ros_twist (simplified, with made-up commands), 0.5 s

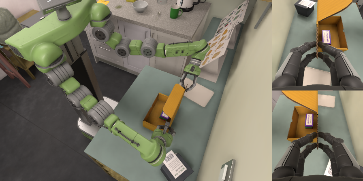R 670 -145 171, 1 71 -71, 100 1 2, 0, tips 18 -8 147, 18 8 148, -18 7 148, -18 -9 148. L 668 158 172, 2 -71 -71, -100 0 -2, 0, tips 19 7 148, 18 -10 147, -18 -8 148, -18 7 148. Base. Camera 715 -492 976, -31 50 -81, 88 48 -4

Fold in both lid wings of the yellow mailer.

right_twist: {linear: {x: -0.005, y: 0.001, z: 0.000}, angular: {x: 0.01, y: -0.01, z: -0.12}}
right_gripper: {position: 0.000}
right_thumb: {thumb_x: 0.000, thumb_y: 0.056, thumb_z: -0.046}
right_index: {index_x: 0.000, index_y: -0.078, index_z: -0.074}
right_middle: {middle_x: 0.000, middle_y: -0.078, middle_z: -0.074}
right_ring: {ring_x: 0.000, ring_y: 0.077, ring_z: -0.071}
left_twist: {linear: {x: -0.004, y: -0.001, z: -0.001}, angular: {x: 0.00, y: 0.00, z: 0.12}}
left_gripper: {position: 0.000}
left_thumb: {thumb_x: 0.000, thumb_y: -0.056, thumb_z: -0.044}
left_index: {index_x: 0.000, index_y: 0.072, index_z: -0.066}
left_middle: {middle_x: 0.000, middle_y: 0.069, middle_z: -0.067}
left_ring: {ring_x: 0.000, ring_y: -0.068, ring_z: -0.064}
cmd_vel: {linear: {x: 0.000, y: 0.000}, angular: {z: 0.000}}
